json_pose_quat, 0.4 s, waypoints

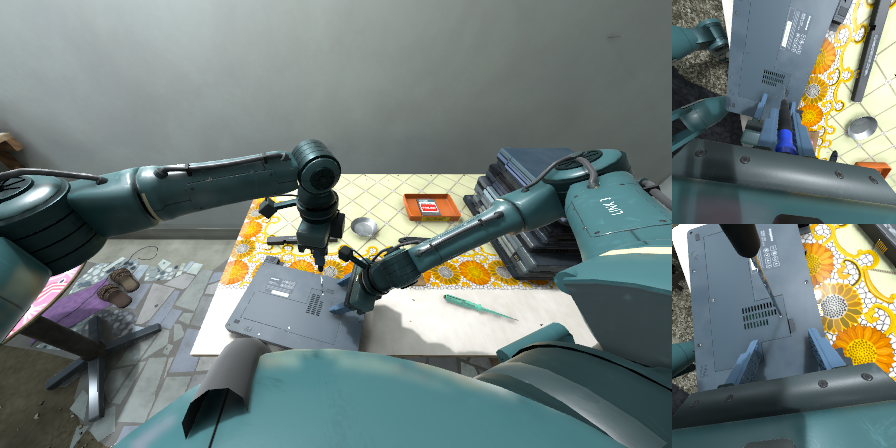R 365 -130 39, 34 46 -82, 82 -57 1, 66. L 389 -99 191, 0 0 -100, 85 -52 0, 17. Base. Head -20 45. Camera 105 -28 573, 67 -24 -71, -34 -94 0
{"right": {"position": [0.365, -0.130, 0.039], "rotation": [0.132, -0.845, -0.443, -0.268], "gripper": 0.066}, "left": {"position": [0.389, -0.099, 0.191], "rotation": [0.000, 0.872, 0.490, 0.002], "gripper": 0.017}, "base": [0.000, 0.000, 0.000], "head": [-0.351, 0.784]}

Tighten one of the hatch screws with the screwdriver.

{"right": {"position": [0.365, -0.130, 0.037], "rotation": [0.128, -0.846, -0.440, -0.275]}, "left": {"position": [0.389, -0.100, 0.188], "rotation": [0.000, 0.838, 0.546, 0.002], "gripper": 0.000}}
